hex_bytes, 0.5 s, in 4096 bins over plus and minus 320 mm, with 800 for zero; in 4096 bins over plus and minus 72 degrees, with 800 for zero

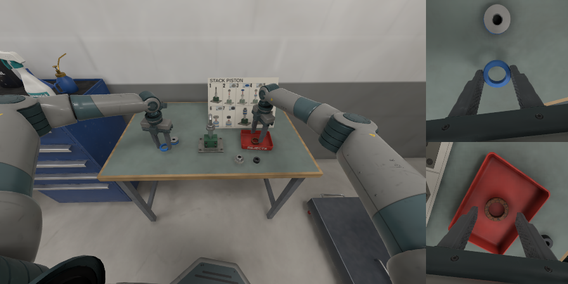R 247 582 622, 0 100 0, 33 0 -94, 70. L -253 575 534, 0 100 0, 99 0 -15, 49. Base. Head 8 45. Camera 1414, 0 71 70, 100 0 0

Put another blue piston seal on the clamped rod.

61592B73880080080073C8AC99F5AC800800800B60800800800800800
